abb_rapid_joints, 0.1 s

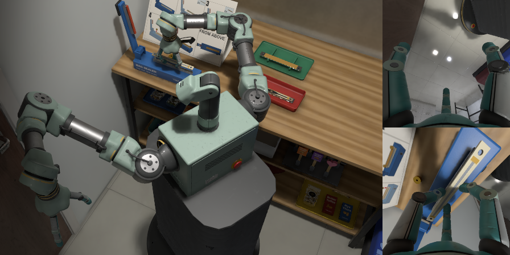R joints 98 34 -92 93 -131 117 79, 551 -205 884, 9 -13 -99, -49 86 -15, 38, tips 0 -10 147, 29 20 146, -30 19 147. L joints 116 31 45 124 10 125 58, 47 504 1051, 0 0 -100, 0 -100 0, 142, tips 0 82 147, 71 -41 147, -71 -41 147. Torso joints 242. Camera -587 496 2187, 49 -34 -80, -57 -82 1
T_ROB_R: MoveAbsJ [97.7,34.1,-92.4,92.7,-131.0,116.9,78.9], vmax, fine, tool0;
T_ROB_R: g_MoveTo 37.7;
T_ROB_R: Set_thumb [0.0,-9.8,146.7];
T_ROB_R: Set_index [29.4,19.6,146.5];
T_ROB_R: Set_middle [-29.8,19.2,146.5];
T_ROB_L: MoveAbsJ [116.2,31.0,44.7,124.4,9.6,125.3,58.0], vmax, fine, tool0;
T_ROB_L: g_MoveTo 142.1;
T_ROB_L: Set_thumb [0.0,82.0,146.6];
T_ROB_L: Set_index [71.1,-41.0,146.5];
T_ROB_L: Set_middle [-71.1,-41.0,146.5];
Set_torso [242.2];

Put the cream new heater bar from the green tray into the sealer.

T_ROB_R: MoveAbsJ [97.2,34.3,-92.5,92.6,-131.2,116.5,78.9], vmax, fine, tool0;
T_ROB_R: g_MoveTo 23.2;
T_ROB_R: Set_thumb [0.0,0.0,141.6];
T_ROB_R: Set_index [29.3,12.6,145.9];
T_ROB_R: Set_middle [-28.8,12.2,145.6];
